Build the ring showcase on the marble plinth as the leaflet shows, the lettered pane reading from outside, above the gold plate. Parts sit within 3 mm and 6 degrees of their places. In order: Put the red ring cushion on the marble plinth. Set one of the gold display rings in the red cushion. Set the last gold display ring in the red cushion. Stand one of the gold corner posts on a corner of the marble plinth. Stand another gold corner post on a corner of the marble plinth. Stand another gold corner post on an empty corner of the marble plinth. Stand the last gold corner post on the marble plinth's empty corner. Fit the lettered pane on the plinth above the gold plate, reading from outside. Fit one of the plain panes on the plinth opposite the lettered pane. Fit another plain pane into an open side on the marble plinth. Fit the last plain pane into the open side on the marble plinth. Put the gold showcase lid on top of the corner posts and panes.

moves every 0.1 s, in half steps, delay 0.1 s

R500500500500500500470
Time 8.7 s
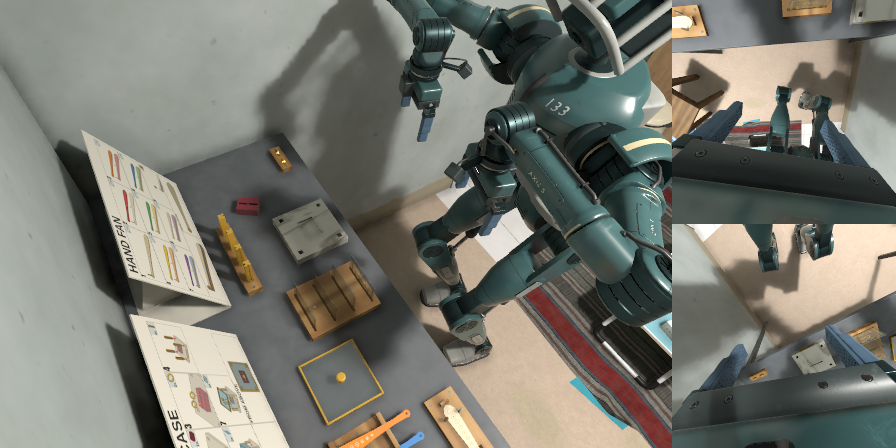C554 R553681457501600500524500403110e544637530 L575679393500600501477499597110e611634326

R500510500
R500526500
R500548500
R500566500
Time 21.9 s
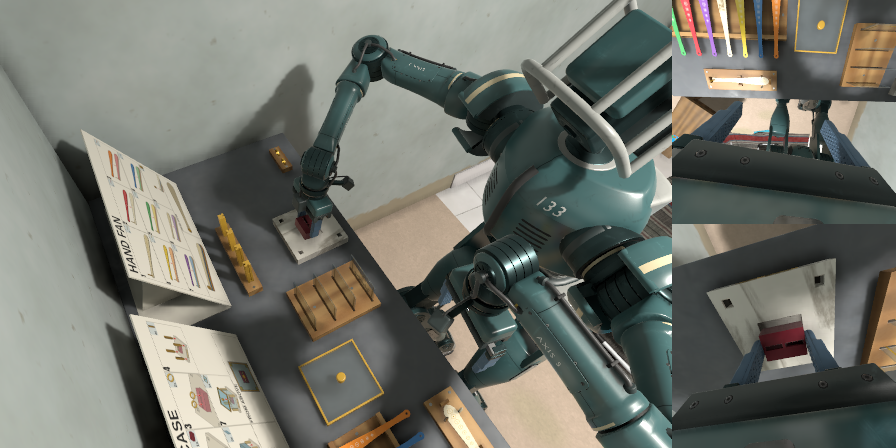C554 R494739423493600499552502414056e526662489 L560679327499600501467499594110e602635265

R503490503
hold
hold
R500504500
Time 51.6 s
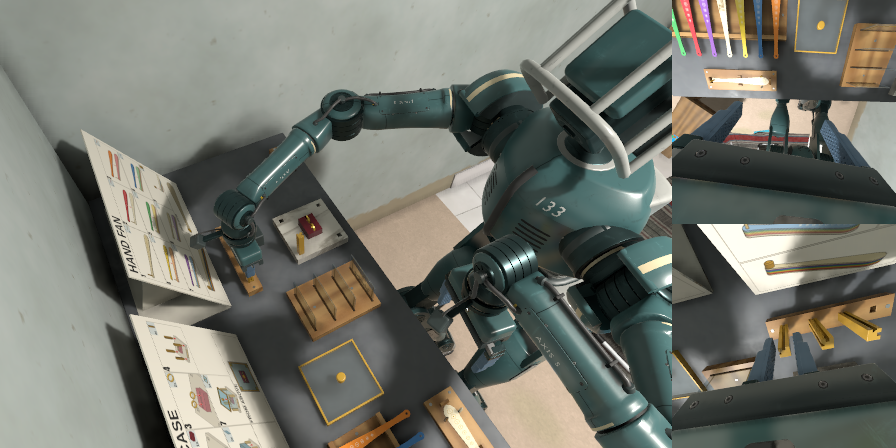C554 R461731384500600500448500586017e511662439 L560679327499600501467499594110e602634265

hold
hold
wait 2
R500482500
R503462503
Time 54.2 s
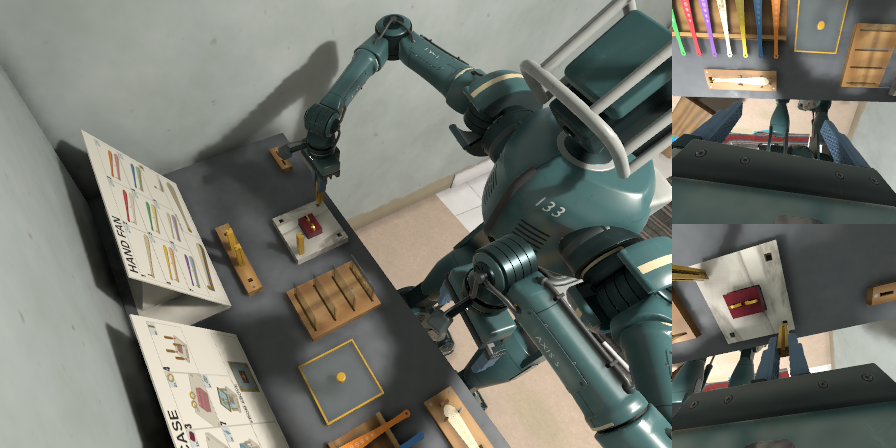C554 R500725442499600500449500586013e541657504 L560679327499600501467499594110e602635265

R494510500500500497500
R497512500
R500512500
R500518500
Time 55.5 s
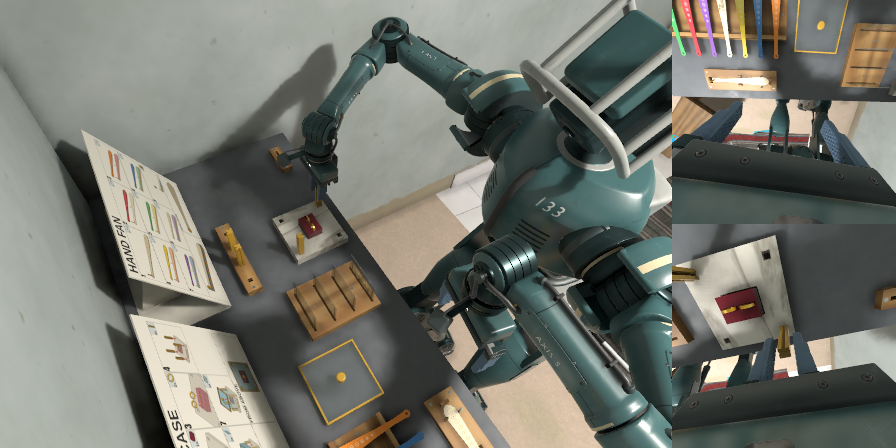C554 R499730442501600500449501586026e539658503 L560679327499600501467499594110e602635265

hold
R500480500500500500508
R497460497
R486446486
R474442470
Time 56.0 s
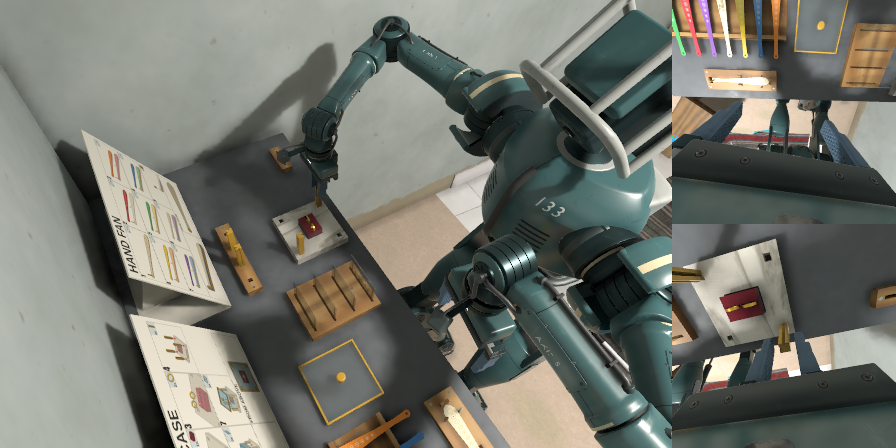C554 R499725441500600500449501586034e539656503 L560679327499600501467499594110e602635265

R450456445
R435478426e431484425
R428490419e433486418
R425494419e438490410
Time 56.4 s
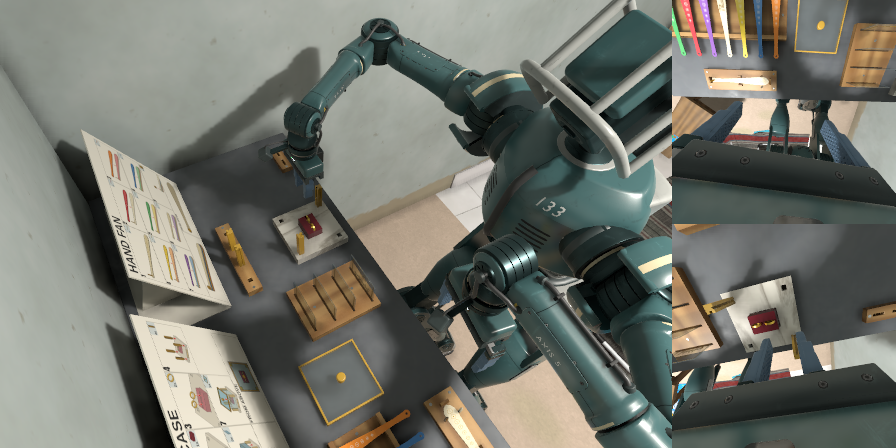C554 R487717428501600500449501586034e526653489 L560679327499600501467499594110e602634265

R427500418
R425500419
R425504419
R427512421
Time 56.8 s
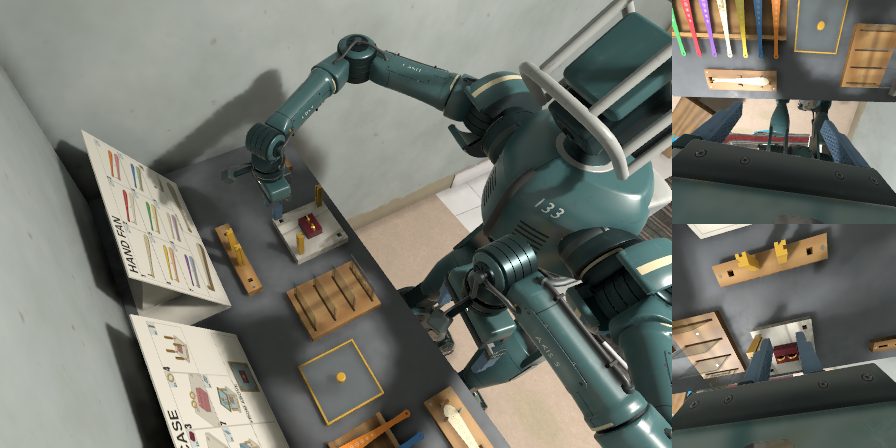C554 R470716411501600500449501586034e514653467 L560678327499600501467499594110e602635265

R432520424
R441532435
R463548461
R485558487
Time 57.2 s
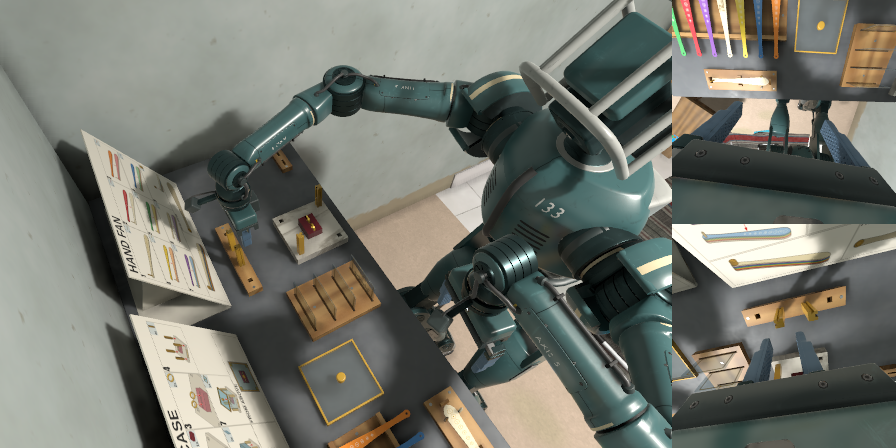C554 R456722395501600500449501586034e511658445 L560679327499600501467499594110e602635265

R494552500
R499536501
R500518500
hold
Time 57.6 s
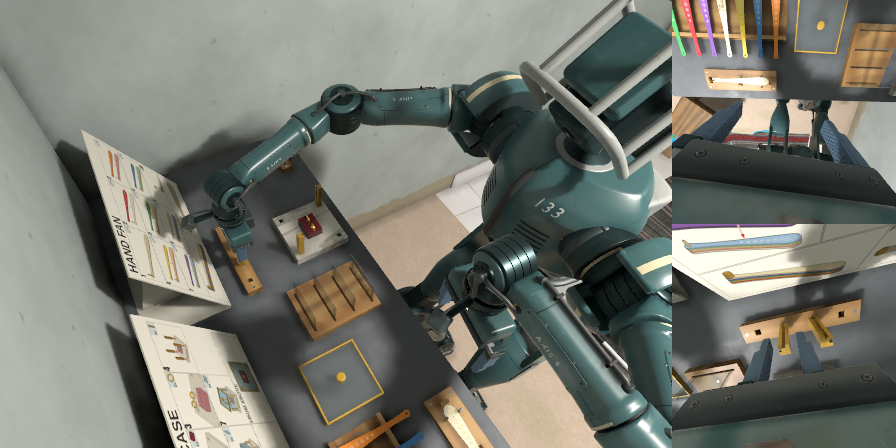C554 R455731395500600500449500586034e511663443 L560679327499600501467499594110e602635265

hold
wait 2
R499498501500500500475
hold
hold
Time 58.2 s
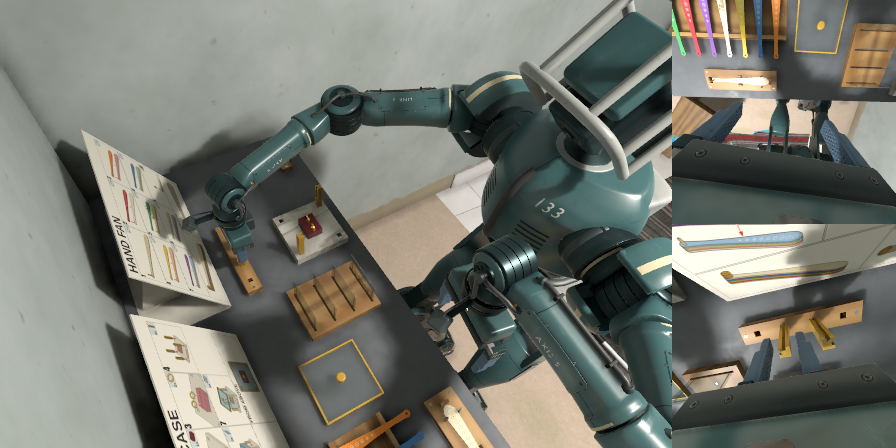C554 R455731395500600500449500586024e511663444 L560679327499600501467499594110e602635265

R501500501
hold
hold
hold
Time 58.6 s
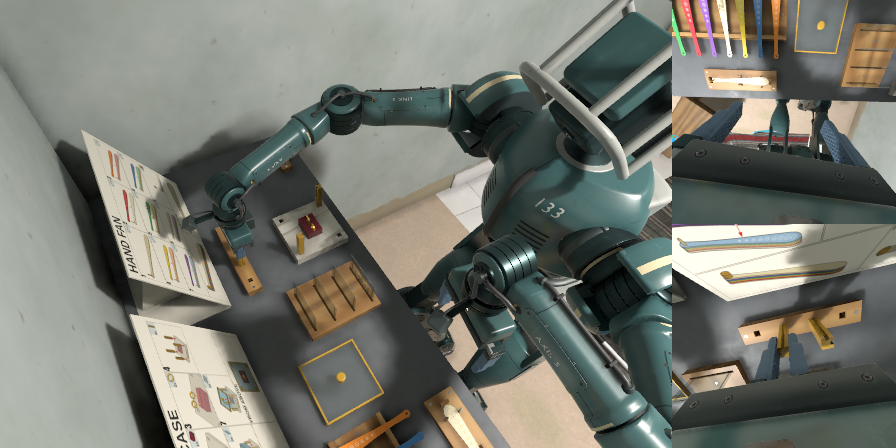C554 R455731395500600500449500586014e511663444 L560679327499600501467499594110e602635265

hold
hold
R501500501
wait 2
R501484501
R503466503501498499500
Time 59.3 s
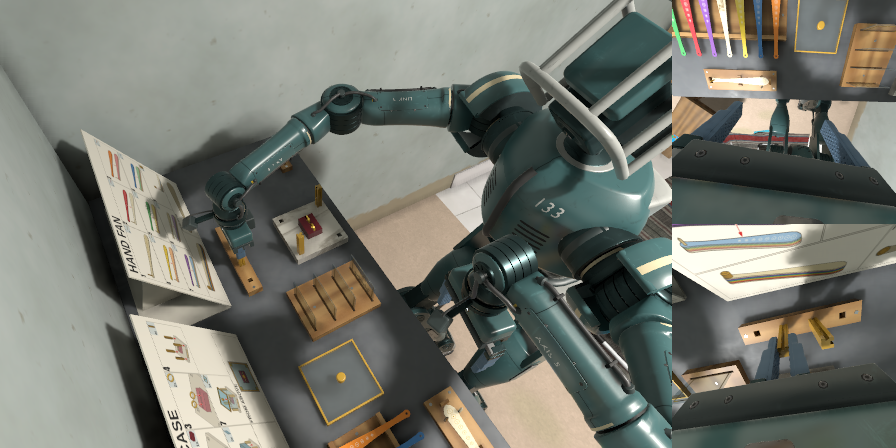C554 R455730395500600500449500586014e511662444 L560679327499600501467499594110e602635265

R511452514501484499500
R518452527500468500500
R522468537500452500500
R526486542500440500500
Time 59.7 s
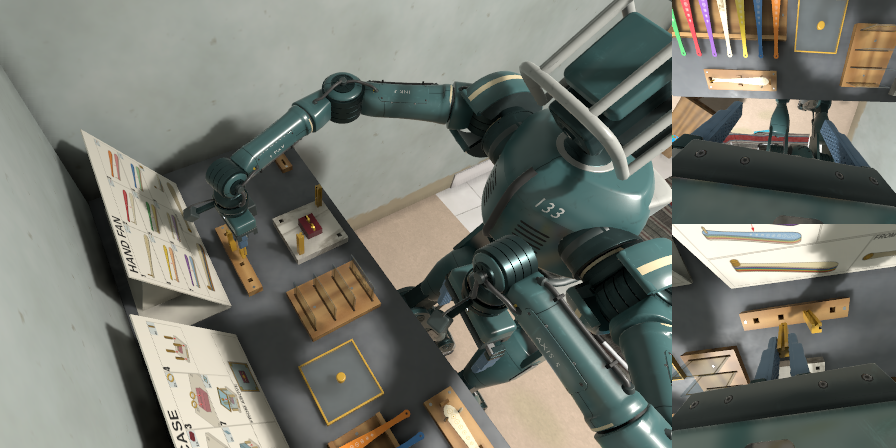C554 R459721400500600500430500572014e511657453 L560679327499600501467499594110e602635265

R526496542500434500500
R526498542500432500500
R526500542501432499500
R526502542501434499500e515492547
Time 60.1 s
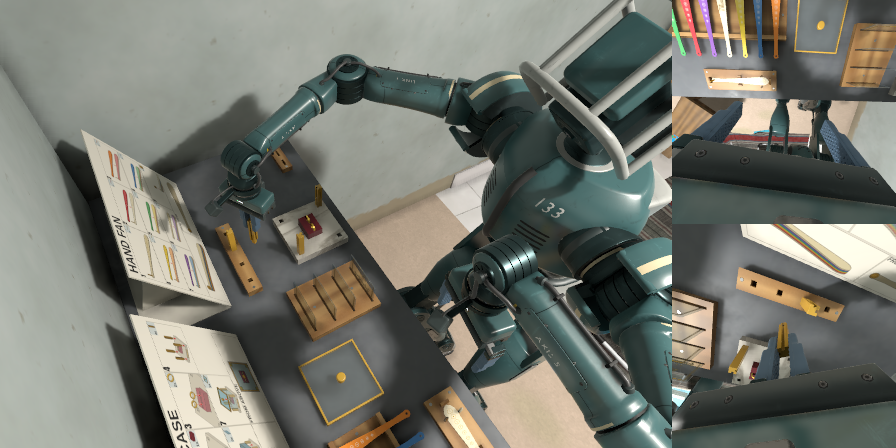C554 R465720410500600500404500528014e514656466 L560679327499600501467499594110e602635265

R527502543500434500500
R526502544500432500500
R526504544500432500500
R527506543501434499500
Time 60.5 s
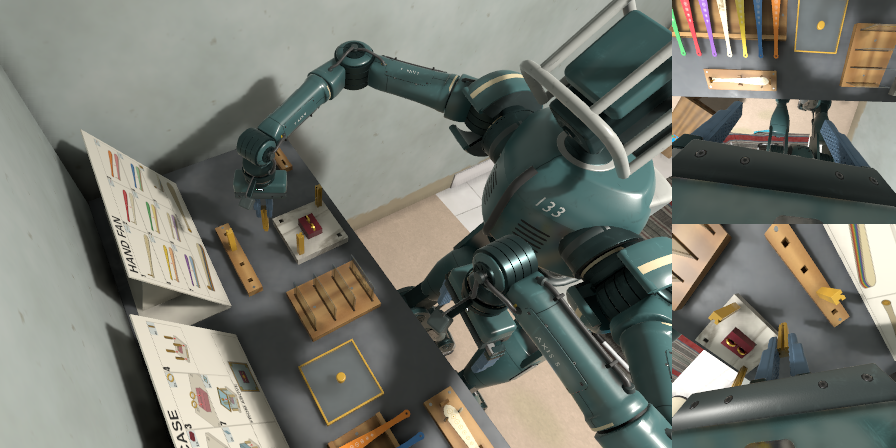C554 R471721419499600500403499477014e519656477 L560679327499600501467499594110e602635265

R529508544501448499500
R527510543500462500500
R516516529500480500500
R507520513
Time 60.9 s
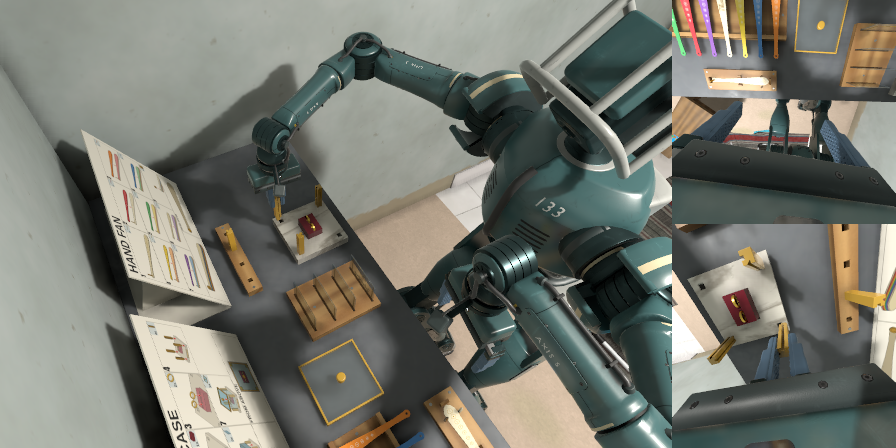C554 R476723427500600500414499450014e523657485 L560679327499600501467499594110e602635265

R503512503
R501504501
R500500500500500500500
hold
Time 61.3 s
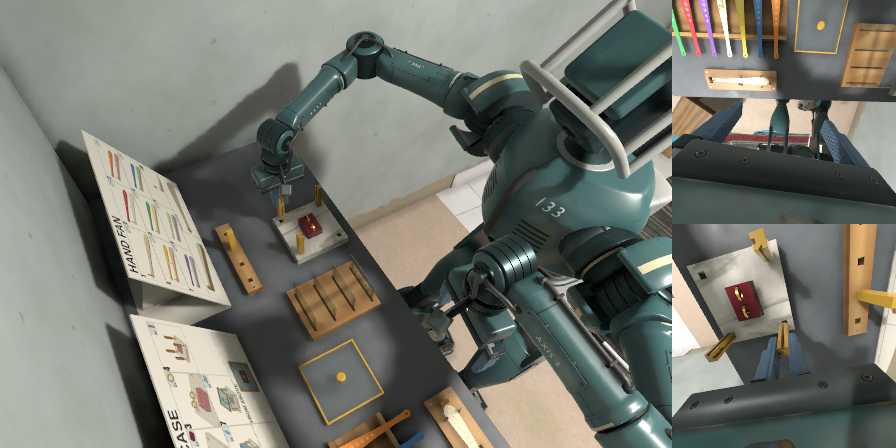C554 R477725428500600500414500449014e524657486 L560679327499600501467499594110e602635265

hold
hold
R499506499503500500500
R497512497
R499514499503500500500
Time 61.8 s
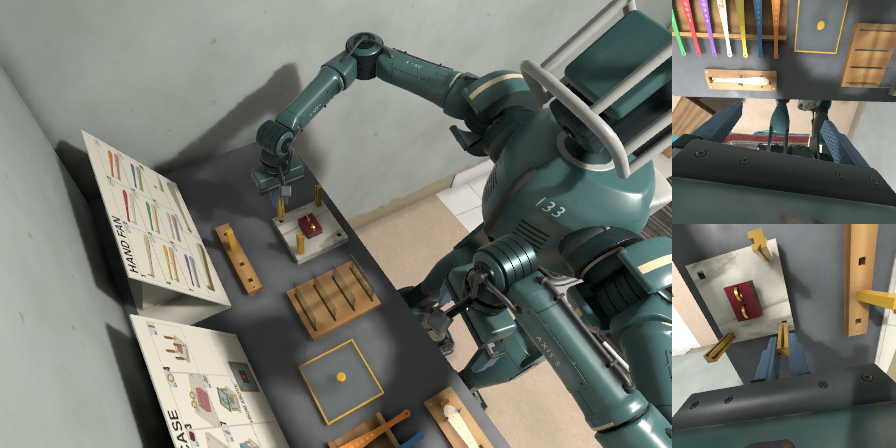C554 R476726428500600501414501449014e523658485 L560679327499600501467499594110e602635265

R500514500
R500518500
R500522500
R500514500
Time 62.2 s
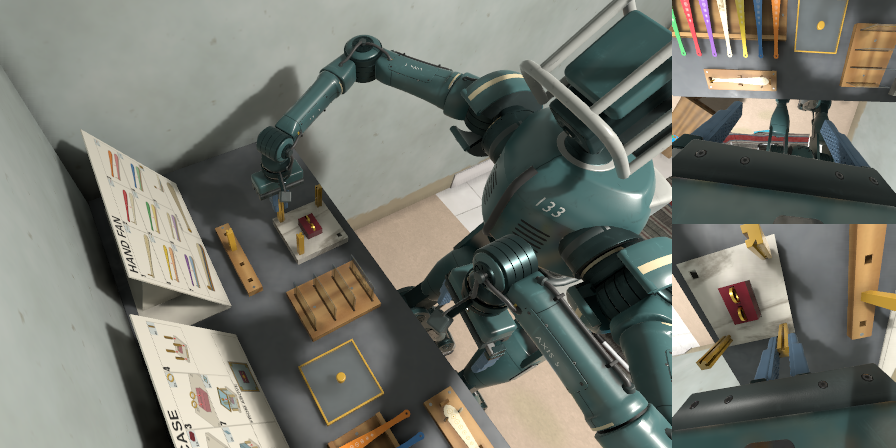C554 R476731428500600502414501449014e522659484 L560679327499600501467499594110e602635265

hold
hold
R500500500500500500511
hold
hold
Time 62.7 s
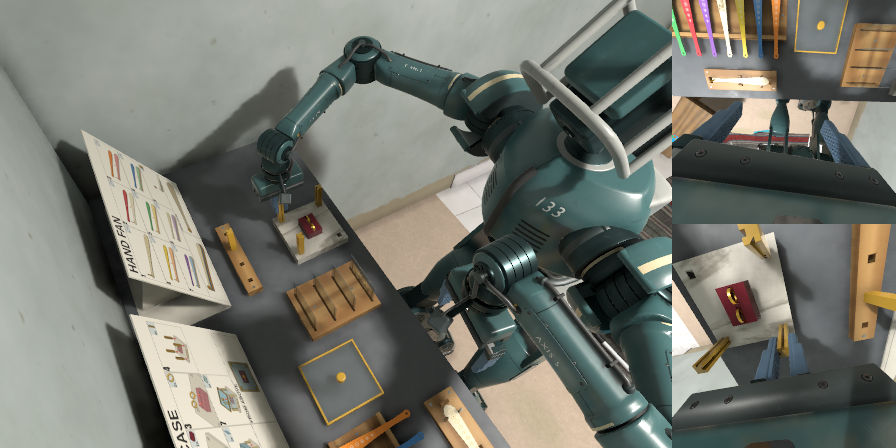C554 R476731428500600502414501449019e522659484 L560679327499600501467499594110e602635265

hold
hold
hold
hold
R500484500500500500508
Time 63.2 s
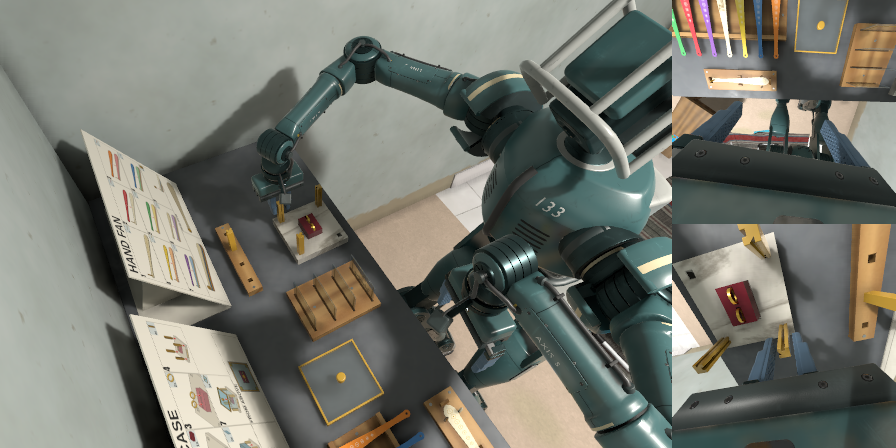C554 R476731428500600502414501449025e522659484 L560679327499600501467499594110e602635265

R499466499
R490452490
R474448478e485476473
R450464459
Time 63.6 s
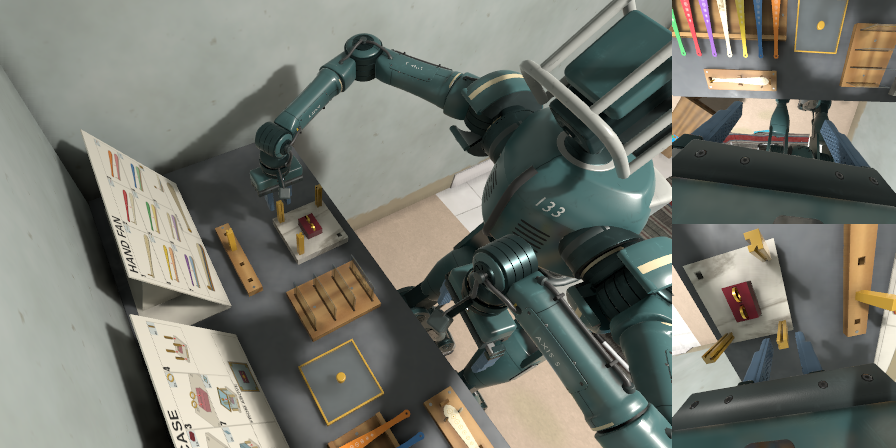C554 R475723426500600502414501449033e521656482 L560679327499600501467499594110e602635265

R432484443499500499500
R424498435
R424504435499500501500
R429512440
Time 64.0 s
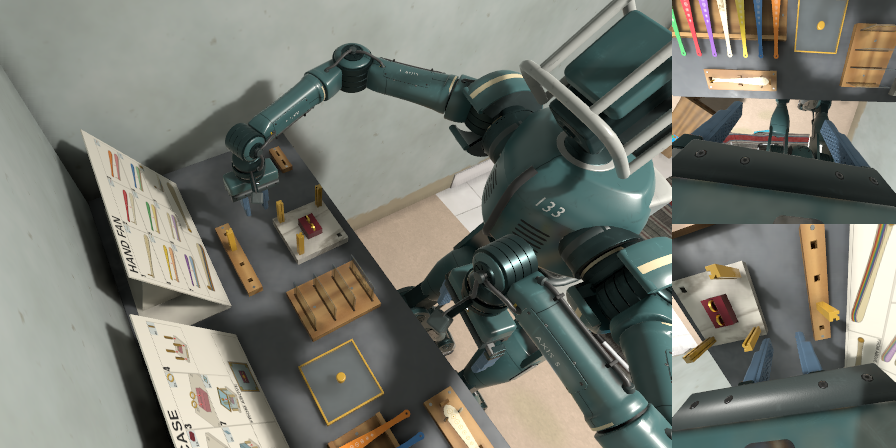C554 R459719414501600501414501449033e513656462 L560679327499600501467499594110e602635265

R442524451499498501500
R465540472
R487550493
R497542500
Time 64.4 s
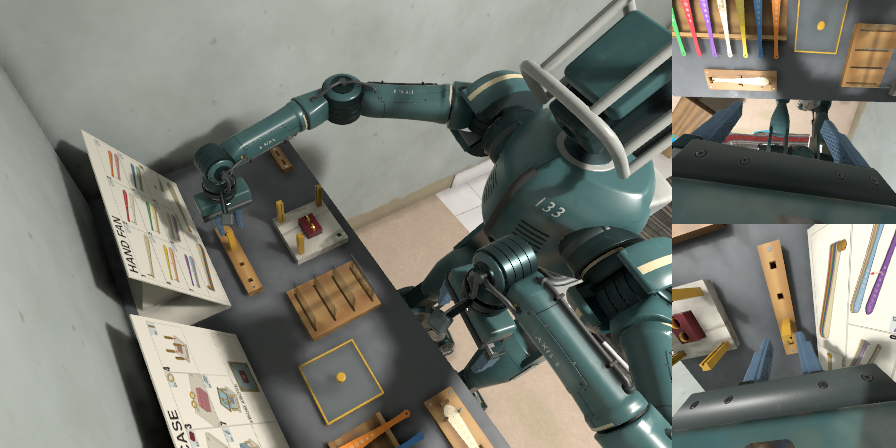C554 R449726406501600500414501448033e511661447 L560679327499600501467499594110e602635265

R499530501
R500516500
hold
hold
